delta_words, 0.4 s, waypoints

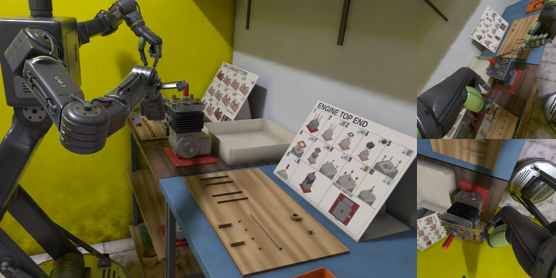R -136 316 1156, 8 9 99, 1 100 -9, 0, tips 17 40 124, 17 50 124, 6 45 63, -10 44 55, -22 42 50. L -211 217 1371, 0 100 0, -96 0 29, 10, tips 15 -29 124, 15 -65 126, 6 -44 74, -10 -40 66, -22 -39 60. Base. Camera 559, 2 35 94, 100 -4 0

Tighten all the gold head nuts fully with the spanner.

R down 1 cw 3 tipleft 1 open 1t505539476i509463474m500500500r500500500l501500500 L away 1 tipaway 0 close 1t500500500i500500500m500501499r500501499l500500500 B500500500
